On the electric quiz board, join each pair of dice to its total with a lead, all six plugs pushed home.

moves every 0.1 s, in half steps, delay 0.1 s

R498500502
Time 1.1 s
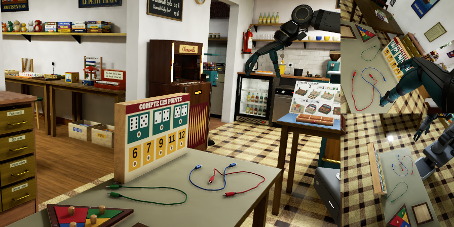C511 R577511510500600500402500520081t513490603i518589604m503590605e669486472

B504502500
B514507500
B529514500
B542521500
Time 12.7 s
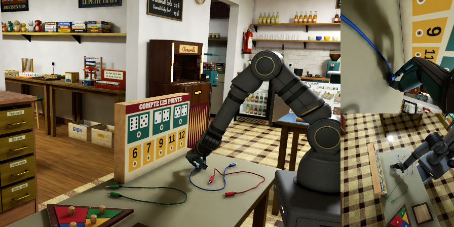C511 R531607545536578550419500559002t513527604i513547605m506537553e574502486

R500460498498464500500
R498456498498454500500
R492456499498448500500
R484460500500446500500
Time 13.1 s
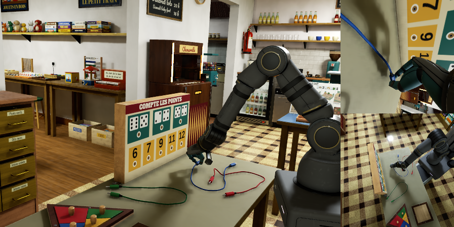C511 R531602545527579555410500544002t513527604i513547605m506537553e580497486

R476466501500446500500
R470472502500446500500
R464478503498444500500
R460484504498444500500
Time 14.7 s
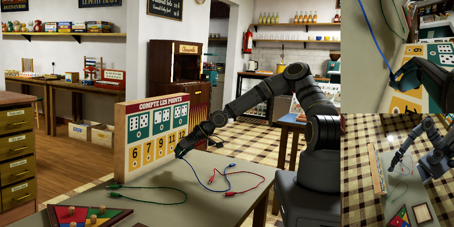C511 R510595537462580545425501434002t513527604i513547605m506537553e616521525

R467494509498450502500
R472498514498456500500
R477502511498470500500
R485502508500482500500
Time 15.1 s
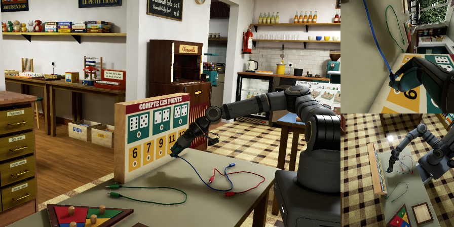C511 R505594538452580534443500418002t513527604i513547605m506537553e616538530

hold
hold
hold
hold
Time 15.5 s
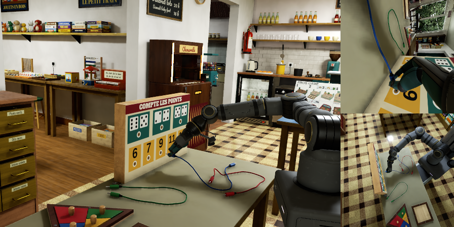C511 R504594539450580533445500416002t513527604i513547605m506537553e615540531

R494500503500500502500
R489500506
R479500509503500504500
R475500512503502504500
R477500511
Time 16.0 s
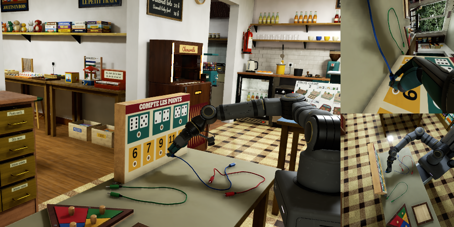C511 R503594539449580533445500416002t513527604i513547605m506537553e613541531

R481500511
R485500510
R487500508
R487498508
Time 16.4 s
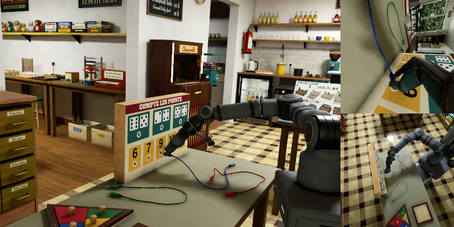C511 R500594541449579534445500417002t513527604i513547605m506537553e611542531

R489498506
hold
R494500503
hold
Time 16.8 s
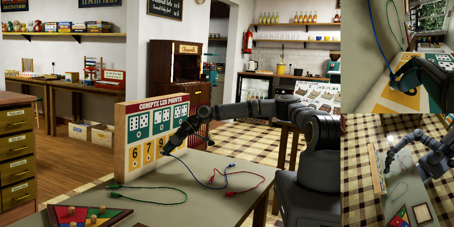C511 R498594542449579534445500417002t513528604i513547605m506537553e609542531

hold
hold
hold
hold
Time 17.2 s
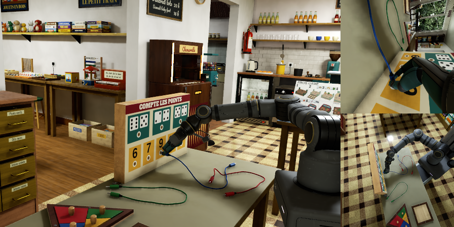C511 R498594542449579534445500417002t513528604i513547605m506537553e609542531

R497500505500498500500t501520492i503482492m500501499
R495500507500496500500t502521491i504481491
R491498509500494500500t502522491i504480491
R489498510500492500500
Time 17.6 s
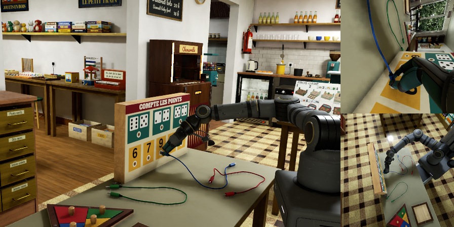C511 R498594542448579533446500416001t514529604i513548605m506538553e609543531

R488500512500490500500
R486500512500490500500
R486500512t501520492
R487500510500494500500
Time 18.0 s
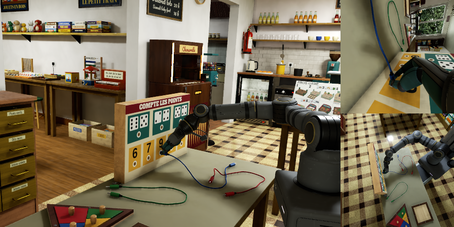C511 R496594544447579530450500413001t514529604i513548605m506538552e606545531

hold
hold
hold
hold
R496502503t499516494i503484493
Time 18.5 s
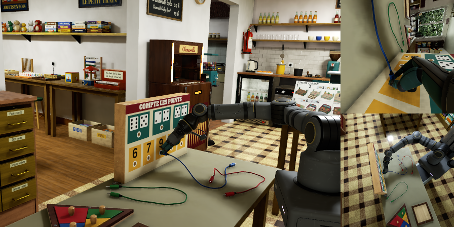C511 R496594544447579529452500412001t515529604i513548605m506538552e605546531

R500500500t499505498i501494498
Rt500499500i500501500
R500500500t500499500i500501500
Rt500498500i500502500
Rt500498500i500502500
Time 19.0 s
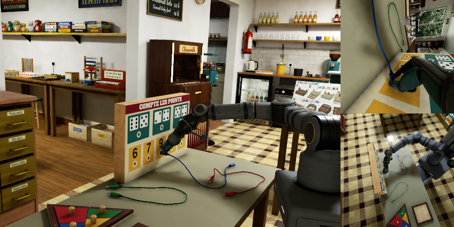C511 R496594544446579530452500413005t515527604i513550606m506538552e606545531

Rt499494500i499507500m500500501
Rm500500502
Rt498497500m500499506
Rm500497505
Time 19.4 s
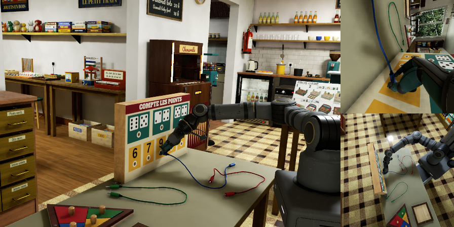C511 R496594544446579530451500413013t514522604i512556606m506538555e606546531

R502498498t498499501i500502500m500499506
R505496495m500501503
R515488490497508494500m500501503
R522484485492516487500t500499500
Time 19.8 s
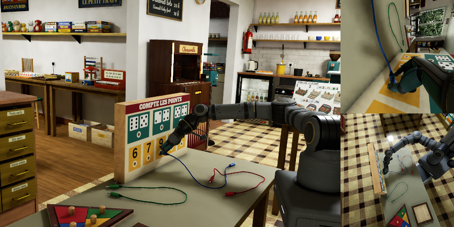C511 R497594543447579530451500413014t513521605i513558606m506537560e607545531

R529478480487526478500
R533478477482532472500m500500502
R537478477478536471500
R539482476476538471500
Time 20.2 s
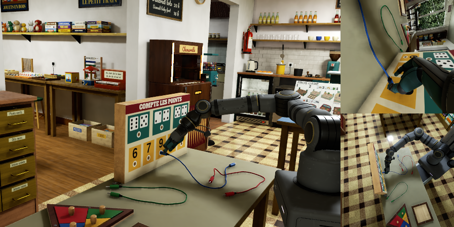C511 R503590540463588530437500422015t513520605i513558606m506537562e609535530

R539484478474538471500
R541488478472540472500
R542490480470540474500
R544494482468540474500e514464488
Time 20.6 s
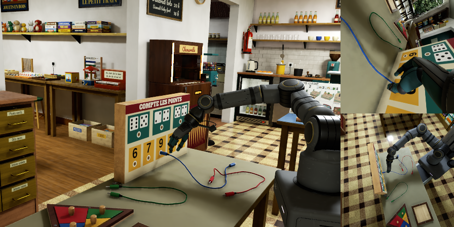C511 R509589537480595523424500435015t513520605i513558606m506537563e610526527

R544496482468538476500e517472490
R544498484467538479500
R544500484467538480500
R544500486465538481500
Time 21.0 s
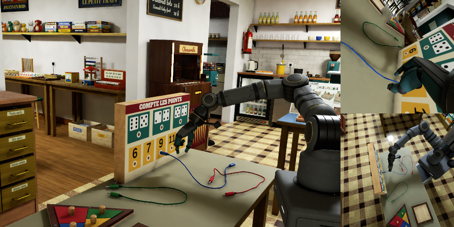C511 R516589534494599510413500451015t513520605i513558606m506537563e613522526

R544502486463538483500
R547504487464538485500
R547506487464538487500
R549508489462538489500
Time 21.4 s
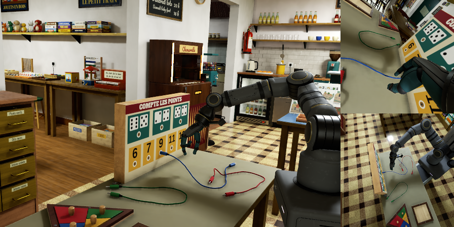C511 R523589531503600491405500469015t513520605i513558606m506537563e618520524

R549508487462540491500
R549510489461540494500
R549510487461540495500
R549512487461538497500
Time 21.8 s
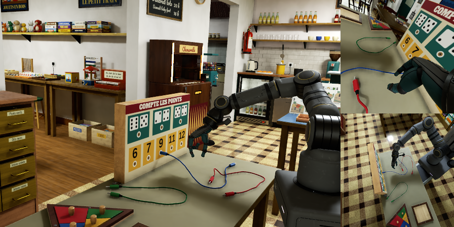C511 R531590529503596472401500490015t513520605i513558606m506537563e624520524

R549514487461538497500
R549516487460538500500
R547518487460538502500
R546520485460538506500
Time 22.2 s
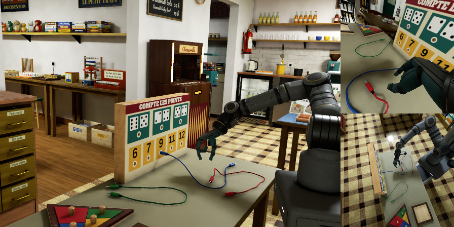C511 R538593526496588453400500509015t513520605i513558606m506537563e633522522

R544524484463538507500
R540530484463538509500
R530534486465536509500
R519534489471530508500
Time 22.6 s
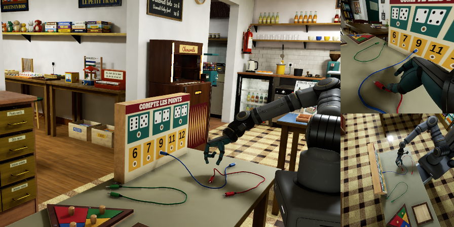C511 R544596523482577439404500529015t513520605i513558606m506537563e643527521

R509526493479522507500
R503518495488512504500
R500510498
hold
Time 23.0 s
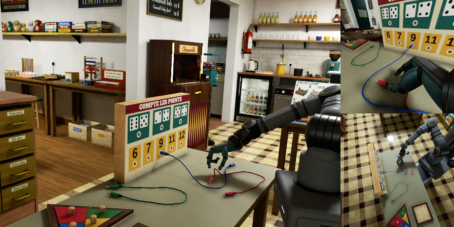C511 R545599522473571434407500538015t513520605i513558606m506537563e646531520

hold
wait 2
R497502494502500500500
R494506487504502497500
R488516471508504497500
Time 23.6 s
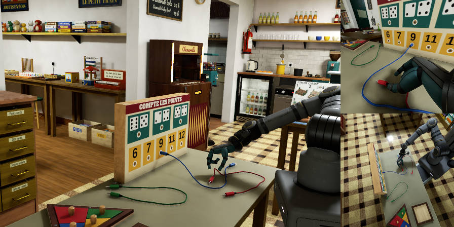C511 R545600522473571434407500538015t513520605i513558606m506537563e646531520

R484524458509506495500
R482532456511506494500
R484534460511506494500
R488530473510504497500
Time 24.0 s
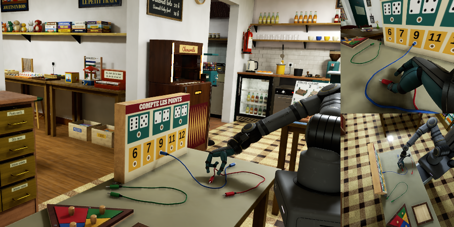C511 R543603517473574438408501540015t513520605i513558606m506537563e644529521

R494522485508504497500
hold
R498506498
hold
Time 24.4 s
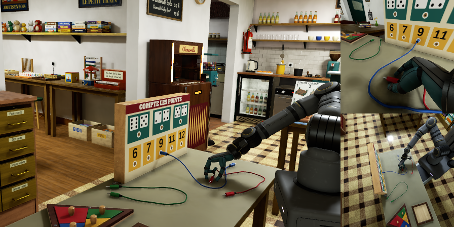C511 R542607514473577442409500542015t513520605i513558606m506537563e642528522

Rt500504500i500495500
Rt500506500i500493500
Rt500506500
Rt500505500i501493500
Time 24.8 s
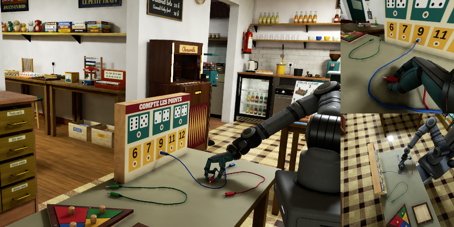C511 R541607514473577442409500542009t513524605i513554606m506537563e642528522

Rt500505500i501493500
Rt500505500i501493500
Rt500502499i500496499
Rt500507498i501492497m500500499
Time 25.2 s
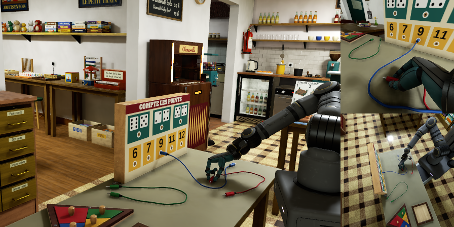C511 R541607514473577442409500542003t513527605i513549607m506537563e642528522

Rt501512496i502487495m500500497
Rt502515495i503486494
Rm500500497
R500502500t502516495i503485494m500500497
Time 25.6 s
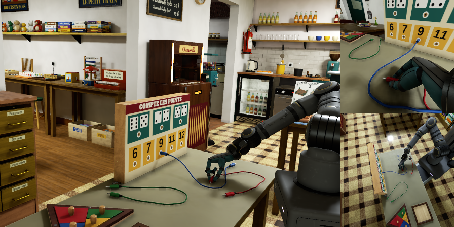C511 R541607514473577442409500542002t513527605i514547606m506537560e642528522

hold
Rt502515495m500500497
R498502500
hold
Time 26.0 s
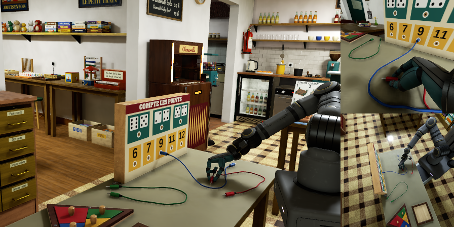C511 R542607514473577442409500542001t512528604i517548606m506537557e642529522

Rt503514495m500500498
hold
hold
R500496500t504514495m500501498
